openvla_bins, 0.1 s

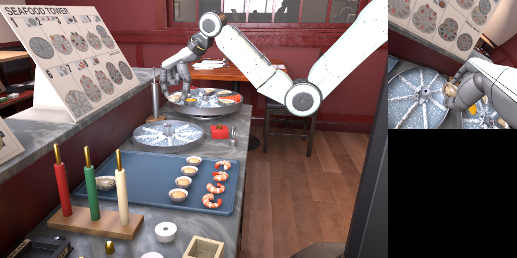R -63 -116 1034, -2 93 36, -86 -19 47, 27, tips 20 24 148, 20 87 150, 8 53 78, -13 50 69. Base. Camera 404, 0 -93 -36

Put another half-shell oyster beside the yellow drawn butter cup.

130 121 145 128 148 137 24 128 128 128 128 128 128 128 128 128 128 128 128 128 128 128
